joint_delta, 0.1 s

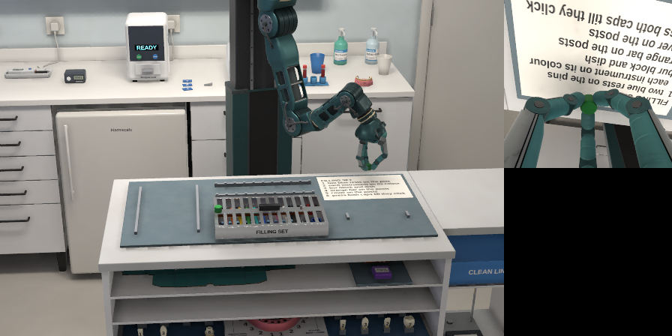R joints -26 13 119 20 -96 158, 414 205 62, 0 0 -100, -54 -84 0, 15, tips 0 -14 151, 14 8 151, -15 9 151. Torso joints 698. Base. Camera 2624 -856 1139, -87 26 -41, 29 96 0

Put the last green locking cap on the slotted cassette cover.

R563520494533473468485t500517490i478487485m522487486 B500500500
